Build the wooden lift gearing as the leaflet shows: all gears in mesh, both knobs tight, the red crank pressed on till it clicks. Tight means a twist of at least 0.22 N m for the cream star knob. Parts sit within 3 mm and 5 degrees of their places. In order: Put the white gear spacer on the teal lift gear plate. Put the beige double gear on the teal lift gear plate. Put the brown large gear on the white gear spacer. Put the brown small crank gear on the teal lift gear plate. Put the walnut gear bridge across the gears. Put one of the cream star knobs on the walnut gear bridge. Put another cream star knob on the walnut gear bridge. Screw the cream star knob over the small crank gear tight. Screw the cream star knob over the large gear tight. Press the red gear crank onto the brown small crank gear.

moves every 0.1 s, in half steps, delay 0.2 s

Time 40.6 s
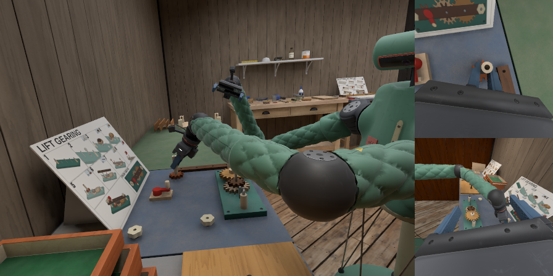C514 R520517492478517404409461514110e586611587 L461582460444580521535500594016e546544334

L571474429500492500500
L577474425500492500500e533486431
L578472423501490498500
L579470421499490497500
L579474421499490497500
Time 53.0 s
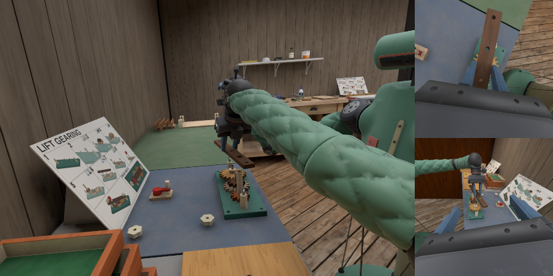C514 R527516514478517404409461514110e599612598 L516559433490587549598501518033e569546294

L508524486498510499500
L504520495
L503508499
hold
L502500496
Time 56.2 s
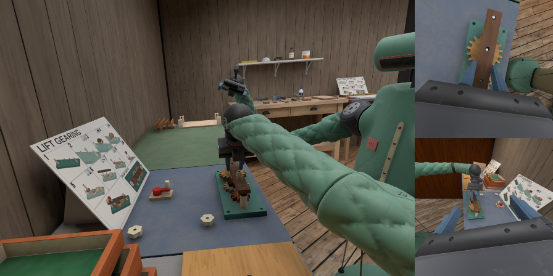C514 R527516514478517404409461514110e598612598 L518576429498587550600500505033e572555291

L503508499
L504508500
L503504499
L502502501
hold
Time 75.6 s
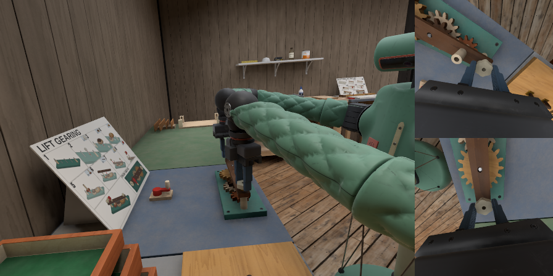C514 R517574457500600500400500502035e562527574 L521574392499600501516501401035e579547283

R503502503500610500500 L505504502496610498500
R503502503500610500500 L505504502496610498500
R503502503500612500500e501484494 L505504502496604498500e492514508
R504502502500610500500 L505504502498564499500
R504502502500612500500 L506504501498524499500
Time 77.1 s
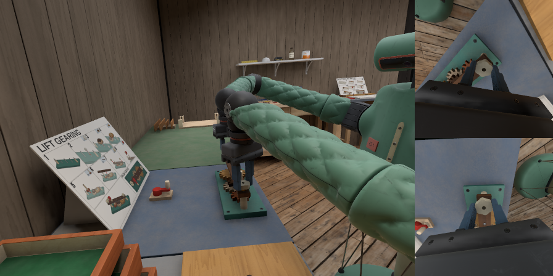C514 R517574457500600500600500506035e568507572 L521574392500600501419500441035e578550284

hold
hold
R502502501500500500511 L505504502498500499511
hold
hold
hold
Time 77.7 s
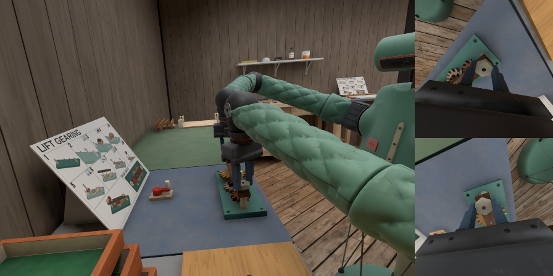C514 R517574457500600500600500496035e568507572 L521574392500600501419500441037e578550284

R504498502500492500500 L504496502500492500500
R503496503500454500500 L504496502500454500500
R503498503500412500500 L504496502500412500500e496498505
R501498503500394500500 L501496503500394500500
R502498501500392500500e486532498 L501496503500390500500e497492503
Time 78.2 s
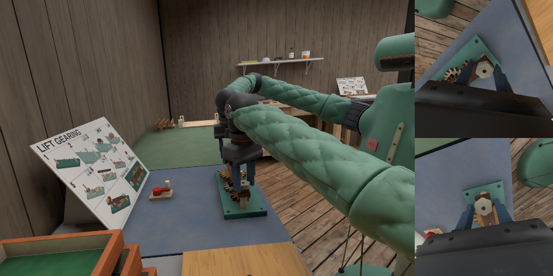C514 R517575457500600500598500519046e567510573 L521575391500600500435500424046e579549284

R502496501500390500500 L502498501500390500500
R504498502500390500500 L502498501499390502500
R504498502500390500500e487532499 L502498501499388502500e497496503
R502498501500392500500 L503496503502390501500
R502498501500390500500 L504496502502390501500
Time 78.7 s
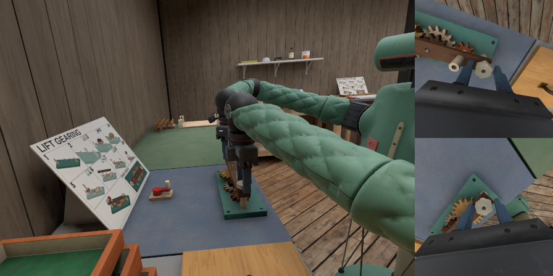C514 R517575457500600500534500594046e565517574 L521575392500600500533500405046e579546284

R502498501498390499500e490530498 L502498501500390500500e497492503
R503498503498390499500 L502496501500388500500
R503496503499390502500 L503494503500390500500
R502498501500392500500e489528495 L503496503500390500500
R502498501500392500500 L501498503499390502500
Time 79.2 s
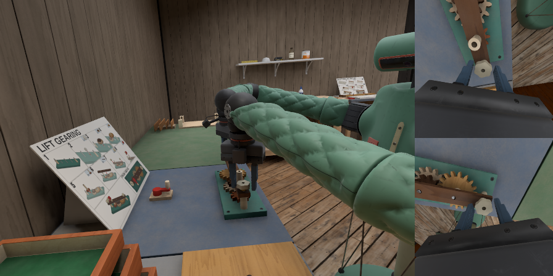C514 R517575457500600500436500577046e564524574 L521575391500600500598500481046e580544283

R502498501500390500500 L502498501499390502500e499488502
R502498501500392500500e491526496 L502496501502392501500
R504496502500390500500 L502496501502388501500
R504496502500388500500 L503496503500386500500
R501500503500392500500e493522497 L503498503500390500500
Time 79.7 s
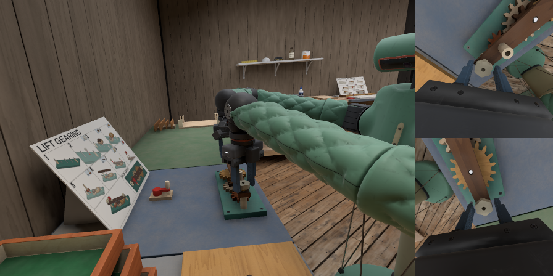C514 R517575457500600500401500485046e562529574 L521575391500600500566500575046e581540283

R501498503500390500500 L501498503499390502500
R502496501500390500500 L502496501499390502500
R502498501500388500500 L504496502500388500500e495492507
R502498501500390500500 L502496501500390500500
R504496502500390500500e493520495 L502496501500388500500e495490507
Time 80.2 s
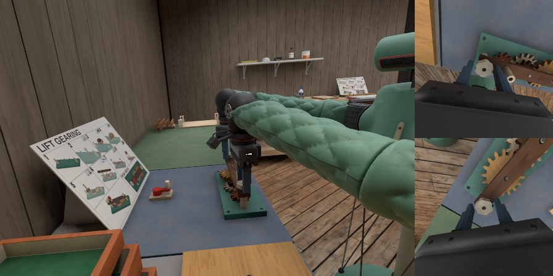C514 R517575457500600500462500408046e561534574 L521575392500600500470500595046e581538283

R503498503500390500500 L503496503500388500500
R501498503500388500500 L503496503500388500500
R502498501500390500500e492520492 L501498503500390500500e498488504
R502498501500398500500 L502496501500396500500
R504496502500436500500 L504494502499434502500
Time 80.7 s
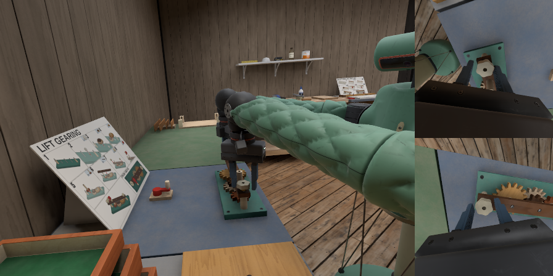C514 R517575457500600500560500420046e560538574 L521575392500600500402500522046e582534283

R504498502500478500500
R502496501500496500500 L501498503500496500500
hold
hold
R503498503500500500460 L504496502500500500460
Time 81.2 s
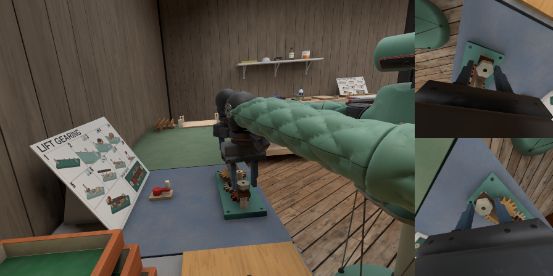C514 R517574457500600500586500449046e560539573 L521575392500600500402500482046e582533283

R503498503500500500460 L504496502500500500460
R501498503500500500460 L502496501500502500460
R504496502499500502460
R502496501499502502490 L505496502500500500500
R504496502500502500490
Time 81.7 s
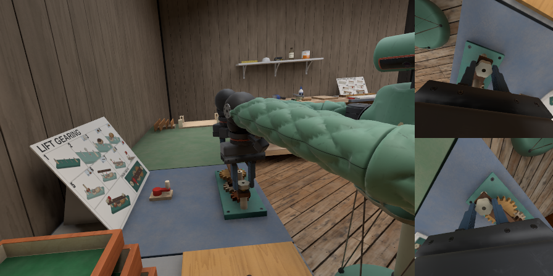C514 R517575457500600500586500449035e560539574 L521575391500600500402500482035e582533282

R502496501500508500490 L505496502500508500500
R502496501500544500500 L505496502500546500500
R504496502500586500500e499492497 L505496502500588500500
R504496502500606500500 L505496502500608500500
R504496502500608500500 L507496503498610499500
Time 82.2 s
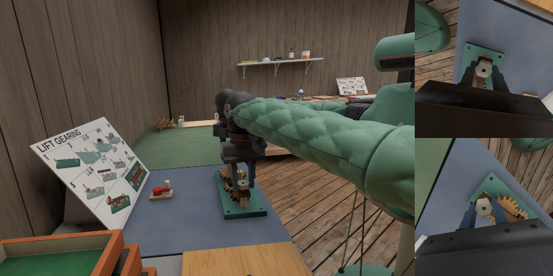C514 R517575457500600500571500430035e560538574 L521575391500600500400500505035e582534282

R504496502500610500500e500488496 L507496503498612499500e487514510
R504496502500610500500 L507496503498612499500e490512507
R504496502500612500500 L507496503498614499500e491514505
R504496502500610500500 L507496503499612497500e487518510
R504496502500610500500 L507496503499612497500e487520510
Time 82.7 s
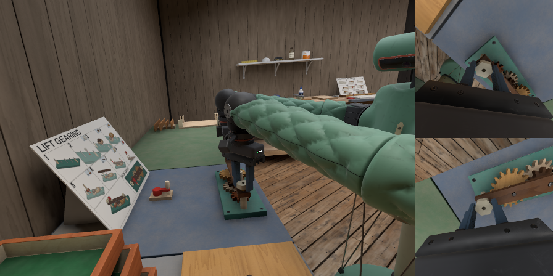C514 R517575457500600500477500403035e561533574 L520575391499600500453500588035e581537282

R504496502500608500500 L508496501498612499500e490516507
R504496502500608500500 L508496501498612499500e490516509
R504496502500612500500 L508496501496614498500e487516510
R504496502500610500500 L508496501496612498500e486516511
R503496503500610500500 L506496501498614499500e490516509
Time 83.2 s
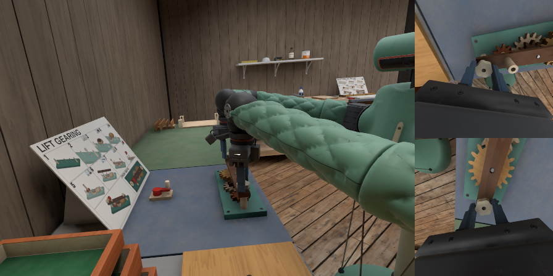C514 R517575457500600500405500470035e562528574 L520575392500600501553499585035e581541283

R504496502500608500500 L506496501498612499500
R504496502500608500500 L506496501498610499500
R504496502500610500500e499484493 L506496501497612501500e490514507
R504496502500610500500 L506496501497614501500
R504496502500610500500 L506496501498612499500
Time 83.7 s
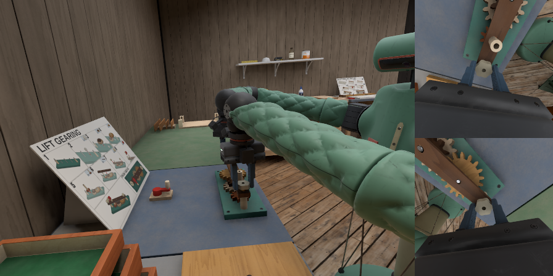C514 R517575457500600500425500567035e564523574 L521575392500600501600500497035e580544283

R504496502500612500500e500484491 L506496501500614500500e493514506
R504496502500612500500 L506496501500614500500
R504496502500610500500 L506496501498612499500
R504496502500608500500e501480492 L506496501498612499500
R504496502500610500500 L505496502498612499500e493510506
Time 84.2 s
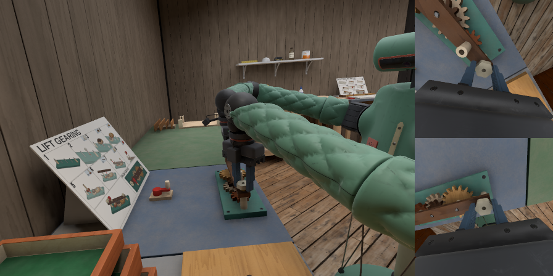C514 R517575457500600500519500598035e565517574 L521575392500600500548501412035e579547283

R504496502500610500500 L505496502498612499500
R504496502500610500500e499480488 L505496502498614499500
R504496502500608500500 L505496502498612499500
R502496501500604500500 L505496502498606499500
R504496502500564500500 L505496502498564499500
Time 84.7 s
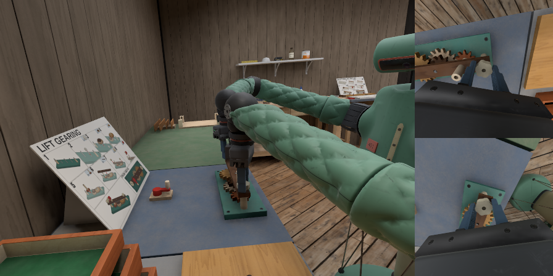C514 R517575457500600500594500534035e567509573 L521575391500600501448501414035e579549284

L505496502497526501500
hold
hold
R502496501500500500511 L505496502500500500511
hold
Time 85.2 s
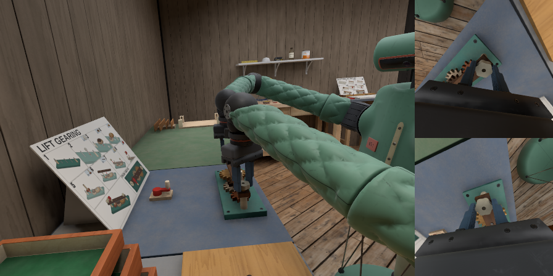C514 R517575457500600500600500496035e568508572 L521575391500600501419501441035e578550284

hold
hold
R501498503500492500500 L502498501498494499500
R501498503500454500500e491516496 L501500503498454499500
R501498503500412500500 L501498503500412500500
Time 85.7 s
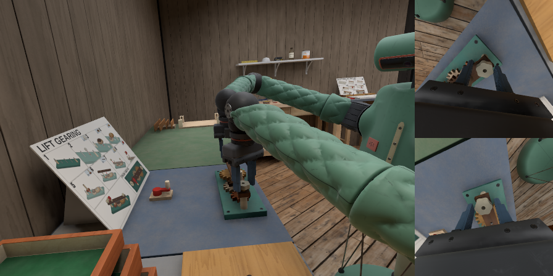C514 R517575457500600500600500498046e568508572 L521575391500600500421500439046e578550284

R503498503500392500500 L502496501499392502500e500490500
R504498502500388500500e487534501 L502496501499388502500
R502496501500390500500 L503494503502388501500
R502496501500390500500 L503494503502390501500
R502500501498390499500e487534499 L502500501500390500500
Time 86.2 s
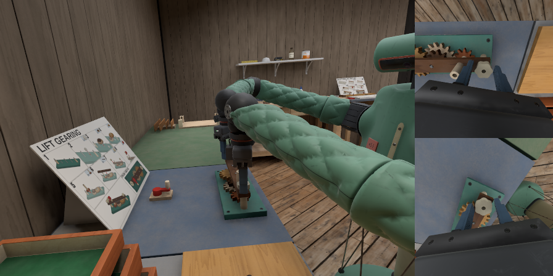C514 R517574457500600500561500579046e566514573 L521575392500600500502500400046e579546284

R502498501498390499500 L502498501500388500500
R503498503499392502500 L502496501500390500500
R504498502499390502500 L502496501500392500500
R504498502500388500500e489528495 L501496503499388502500e496492505
R502498501500392500500 L501496503499390502500
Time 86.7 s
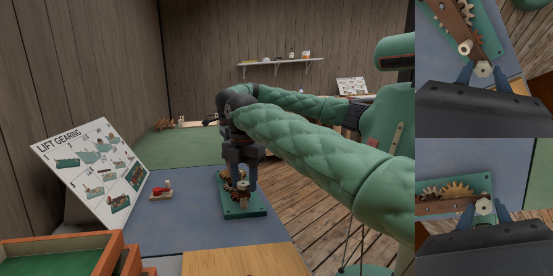C514 R517575457500600500463500593046e564522574 L521575391501600500587500452046e579545283

R502496501500392500500 L504496502502390501500
R501496503500390500500e491526496 L504496502502390501500e496494505
R502498501500390500500 L502496501500390500500
R504498502500390500500 L501496503500390500500
R503498503500390500500e491526496 L503498503500390500500e498492504
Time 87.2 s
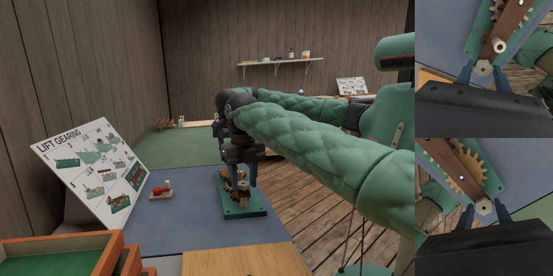C514 R517575457500600500401500516046e562527574 L521575391500600500586500551046e580542283

R501498503500392500500 L503498503499390502500
R502496501500392500500 L504496502499390502500
R502498501500390500500e492522494 L502498501500390500500
R502498501498392499500 L502496501500392500500
R504498502500388500500 L501496503500388500500e495490507
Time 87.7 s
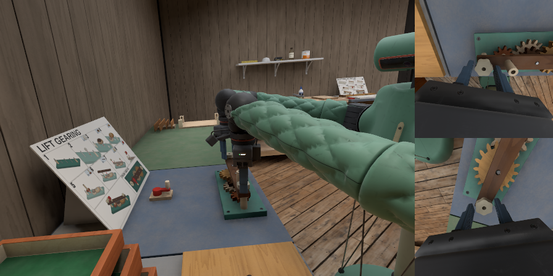C514 R517575457500600500435500424046e561532574 L521575391500600500500500600046e581539283

R503498503500388500500 L503496503500388500500
R501496503500390500500e492518492 L502496501499388502500
R501498503500390500500 L502496501499390502500
R502496501500388500500 L501496503500388500500e496490505
R502498501500392500500 L503498503502390501500
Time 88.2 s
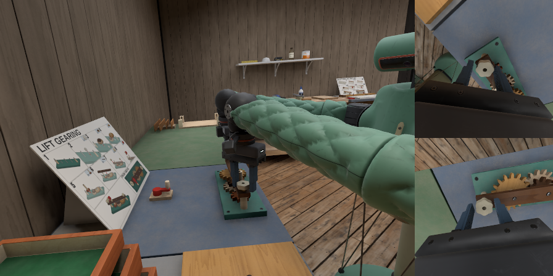C514 R517575457500600500533500406046e561536574 L521575391500600500413500550046e582536283

R502498501500398500500 L504496502500398500500
R504498502500436500500 L502496501500434500500
R502496501500476500500 L501496503
hold
hold
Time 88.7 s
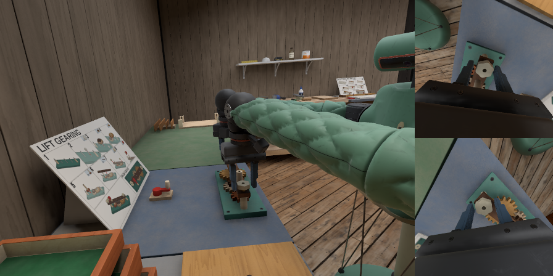C514 R517575457500600500586500449046e560540573 L521575391500600500402500482046e582534282

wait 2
R503498503499502502460 L501498503500500500460
R503498503499500502460 L502498501500500500460
R502496501500500500460 L504496502500500500460
R502496501500500500464
hold
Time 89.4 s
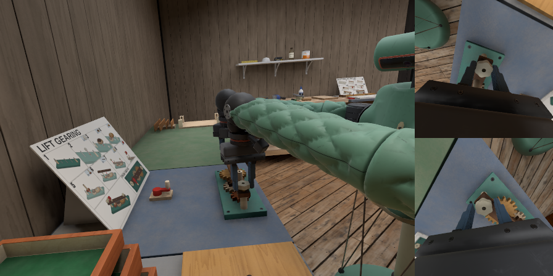C514 R517575457500600500586500449035e560540574 L521575391500600500402500482034e582534282

hold
R502496501500526500500e498496495 L505496502500526500500e492502508
R502496501500568500500 L505496502498570499500
R502496501500598500500 L505496502498600499500
R502496501500608500500e499492497 L505496502500610500500e490516507
R502496501500614500500 L505496502500614500500
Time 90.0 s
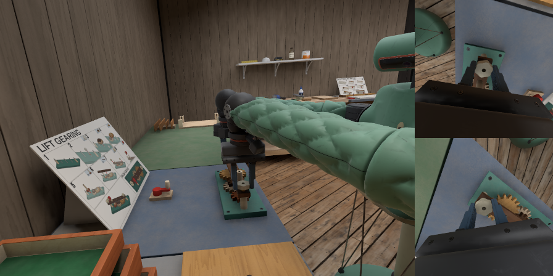C514 R517575457500600500565500424035e560538574 L521575391500600500401500515034e582535283

R502496501500614500500 L505496502498614499500
R502496501500612500500e499488497 L505496502498614499500e490516507
R501496503500610500500 L507496503498612499500
R501496503500612500500 L507496503498614499500
R501496503500610500500e500488496 L506496501498614499500e490516507
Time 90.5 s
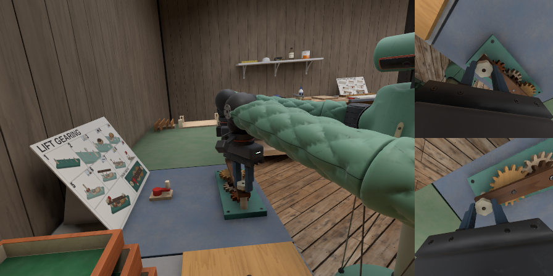C514 R517575457500600500468500405035e561533574 L521575392500600500463500593034e581538283

R501496503500608500500 L506496501498612499500
R501496503500610500500 L506496501498612499500
R503496503500612500500e500486496 L506496501498612499500e490514509
R503496503500612500500 L506496501498612499500
R503496503500610500500 L506496501497612501500
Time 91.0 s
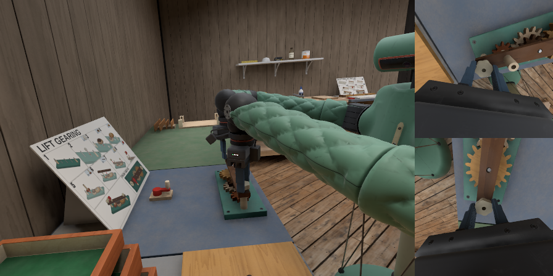C514 R517575457500600500402500480035e562528574 L521575392500600501562499579034e581542283

R503496503500610500500e501486494 L506496501497612501500e490512509
R503496503500608500500 L506496501497612501500
R503496503500610500500 L506496501497614501500
R503496503500610500500e501482494 L506496501497612501500
R504496502500610500500 L506496501498612499500
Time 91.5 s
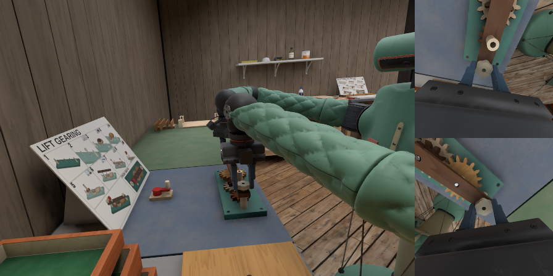C514 R517575457500600500432500574035e564523574 L521575392500600501599500487034e580545283

R504496502500610500500 L505496502500610500500e493512506
R504496502500612500500 L505496502500614500500
R504496502500610500500 L506496501498614499500
R504496502500610500500e500478489 L505496502498612499500e490514507
R504496502500612500500 L505496502498614499500
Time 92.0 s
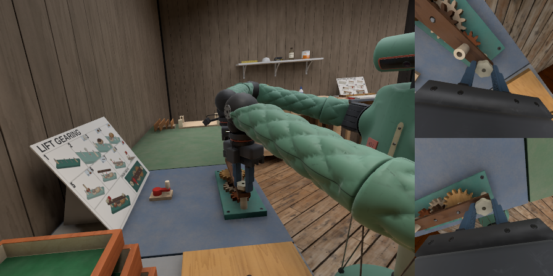C514 R517575457500600500528500596035e565517574 L521575392500600500539501408034e579547283

R504496502500612500500 L505496502498614499500
R504496502500610500500 L505496502498612499500e493510506
R504496502500610500500e499478487 L505496502498614499500
R504496502500584500500 L505496502498588499500
R502496501500542500500 L505496502497542501500
